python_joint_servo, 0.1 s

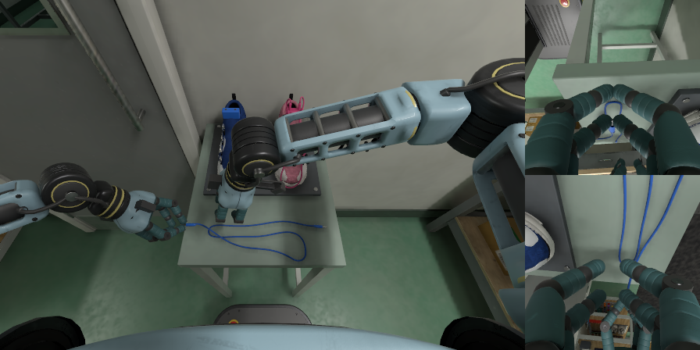R joints 97 17 -102 114 -95 60 95, 363 81 920, 6 31 -95, -100 -5 -8, 14, tips 19 -15 131, 19 15 131, -19 15 131, -19 -15 131. L joints 71 90 -94 135 -85 51 36, 336 207 872, 5 -49 -87, 100 -1 6, 0, tips 19 7 131, 19 -6 131, -19 -8 131, -19 8 131. Torso joints 681. Base. Head 0 55. Camera 140 2 1370, 56 0 -83, 0 -100 0
right.servo_j([1.688, 0.291, -1.787, 1.985, -1.660, 1.052, 1.653])
right.gripper.move(0.014)
right.move_thumb(0.019, -0.015, 0.131)
right.move_index(0.019, 0.015, 0.131)
right.move_middle(-0.019, 0.015, 0.131)
right.move_ring(-0.019, -0.015, 0.131)
left.servo_j([1.246, 1.571, -1.648, 2.360, -1.489, 0.894, 0.625])
left.gripper.move(0.000)
left.move_thumb(0.019, 0.007, 0.131)
left.move_index(0.019, -0.006, 0.131)
left.move_middle(-0.019, -0.008, 0.131)
left.move_ring(-0.019, 0.008, 0.131)
torso.move(0.681)
base.move(0.000, 0.000, 0.000)
head.move(0.001, 0.959)

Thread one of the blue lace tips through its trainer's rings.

right.servo_j([1.656, 0.500, -1.747, 2.041, -1.653, 0.928, 1.464])
right.move_thumb(0.018, -0.015, 0.131)
left.servo_j([1.293, 1.488, -1.600, 2.309, -1.417, 0.857, 0.644])
left.move_thumb(0.019, 0.005, 0.130)
left.move_index(0.019, -0.001, 0.129)
left.move_middle(-0.019, -0.004, 0.129)
left.move_ring(-0.019, 0.003, 0.129)
